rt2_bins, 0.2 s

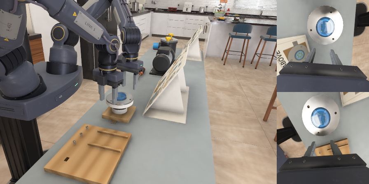R 405 -100 111, 0 0 -100, 95 -30 0, 50. L 453 50 117, 0 0 -100, -95 30 0, 50. Base. Camera 649 -769 486, -16 89 -43, 98 20 5

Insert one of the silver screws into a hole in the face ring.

0 116 110 139 128 127 145 199 116 147 149 128 128 176 140 128 128 128
